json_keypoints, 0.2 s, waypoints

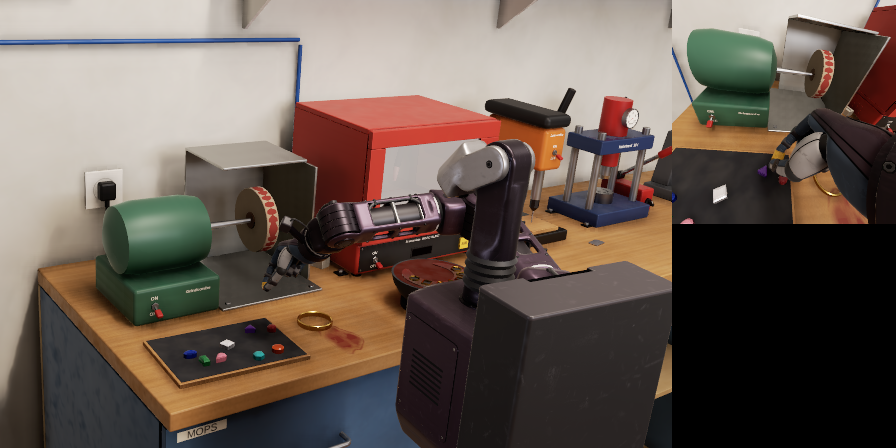R 550 67 116, 16 48 -86, 95 -31 1, 4, tips 13 27 104, 13 49 106, 5 37 56, -8 35 49, -18 34 45. Base. Camera -725 710 733, 81 -49 -33, -49 -87 8
{"arm": {"points": [531.4, 9.4, 219.5, 539.0, 70.4, 115.7, 561.7, 63.1, 115.9], "thumb": [13.0, 26.6, 104.4], "index": [13.2, 49.1, 105.7], "middle": [5.4, 36.9, 56.0], "ring": [-8.0, 34.7, 49.5], "little": [-18.0, 34.3, 44.9]}, "base": [0.0, 0.0, 0.000]}

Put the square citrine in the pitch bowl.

{"arm": {"points": [521.4, -44.2, 223.2, 537.1, 14.7, 119.3, 555.3, 6.3, 119.2], "thumb": [13.9, 35.0, 101.8], "index": [14.3, 41.0, 102.9], "middle": [5.4, 37.6, 54.9], "ring": [-8.1, 35.5, 48.4], "little": [-17.8, 34.2, 44.6]}, "base": [0.0, -0.2, 0.000]}
